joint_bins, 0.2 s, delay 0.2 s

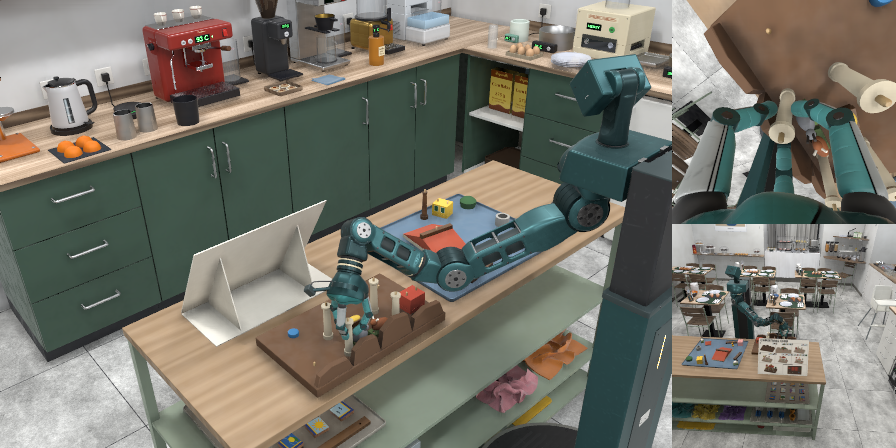R joints -54 57 69 42 -100 132, 347 516 102, -6 8 -100, 49 -87 -10, 21, tips 0 -18 152, 16 9 152, -16 9 152. Torso joints 542. Base. Camera -636 1324 1111, 68 -54 -49, -64 -77 -4

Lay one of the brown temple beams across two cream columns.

128 129 128 128 127 129 55 128 128 128 128 128 128 128 128 128 128 128 128 128
